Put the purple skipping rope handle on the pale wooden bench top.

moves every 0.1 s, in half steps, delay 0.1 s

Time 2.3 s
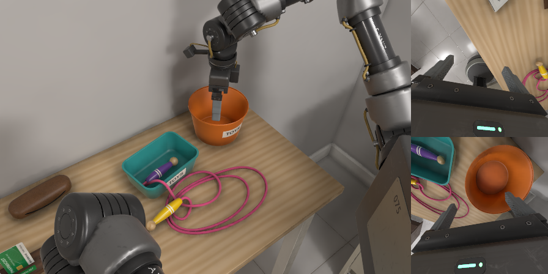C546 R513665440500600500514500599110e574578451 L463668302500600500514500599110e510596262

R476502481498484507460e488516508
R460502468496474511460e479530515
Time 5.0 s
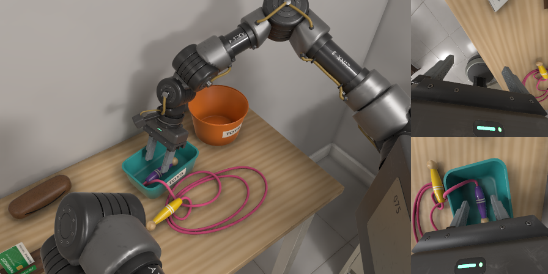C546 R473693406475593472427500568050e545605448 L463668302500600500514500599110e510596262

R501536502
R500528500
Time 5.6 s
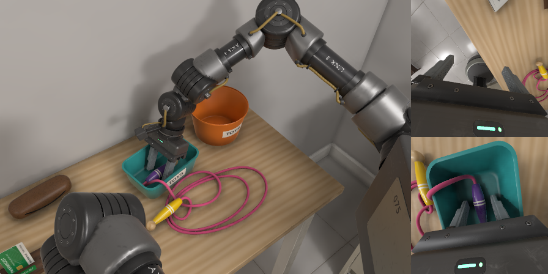C546 R473701407474593472427500568050e544609448 L463668302500600500514500599110e510596262

R500500500500500500460
R500500500500500500460
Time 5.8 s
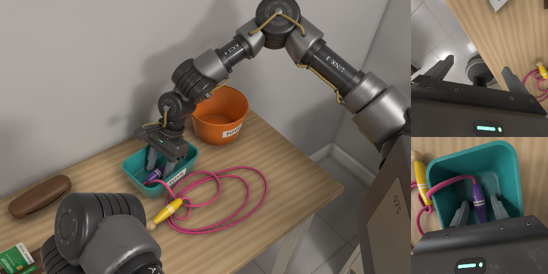C546 R473701407474593472427500568049e544609448 L463668302500600500514500599110e510596262

R502500499500500500460
R502500499500500500466
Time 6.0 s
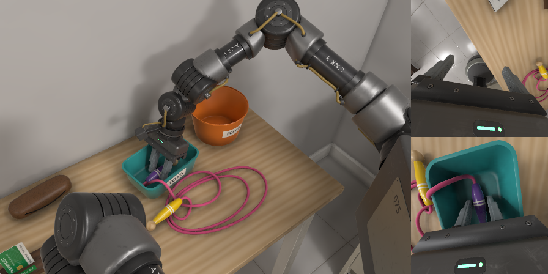C546 R473701407474593472427500568024e544609448 L463668302500600500514500599110e510596262

hold
hold
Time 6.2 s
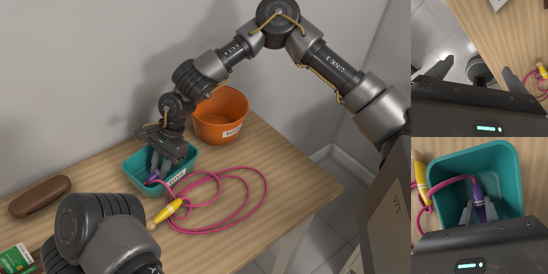C546 R473701406474593472427500568023e544609448 L463668302500600500514500599110e510596262

R500488500
R500470500
R500446500
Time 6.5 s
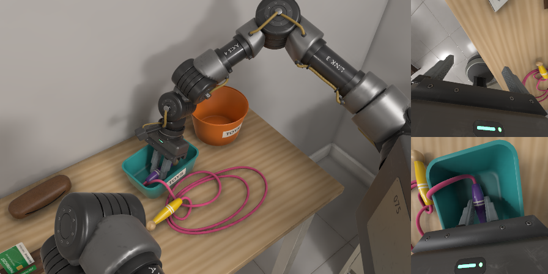C546 R473700407474593472427500568023e544607448 L463668302500600500514500599110e510596262

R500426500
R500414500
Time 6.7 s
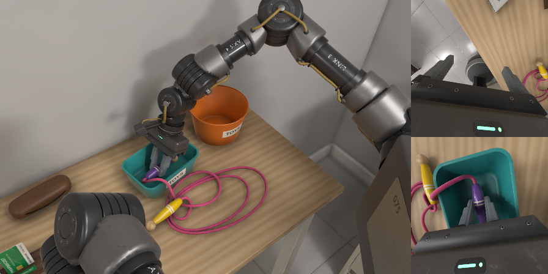C546 R473694407474593472427500568023e546603448 L463668302500600500514500599110e510596262

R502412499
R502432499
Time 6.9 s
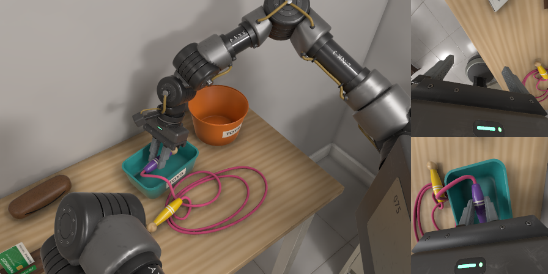C546 R473685407474593472427500568023e549598447 L463668302500600500514500599110e510596262

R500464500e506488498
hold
